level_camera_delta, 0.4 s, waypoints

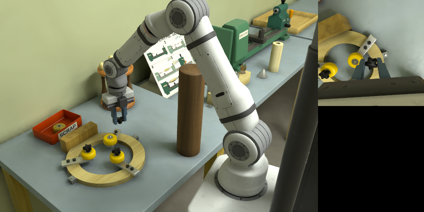R -155 726 1096, 0 100 0, 84 0 55, 30. Base. Camera 837, 0 52 85, 100 0 0

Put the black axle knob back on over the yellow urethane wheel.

R466512458500472500470 B500500500
